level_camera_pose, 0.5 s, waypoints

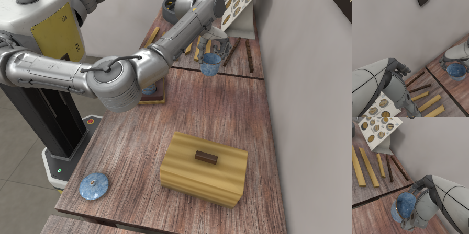R 152 468 709, 2 100 1, 93 -3 37, 75, tips 11 5 134, 25 96 135, 7 96 135, -11 43 65. L 139 302 896, 3 100 -1, -98 3 22, 104, tips 9 10 133, 25 -112 135, 6 -113 135, -11 -113 131. Camera 608, 2 76 65, 100 -3 0
R538617427502600501593497537075t500500500i500500500m500500500r500500500 L535575474503600499402503522104t500500500i500500500m500500500r500500500

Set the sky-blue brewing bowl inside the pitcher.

R511607430502600501593498537060t500514500i499493500m500494499r500501496 L535576474
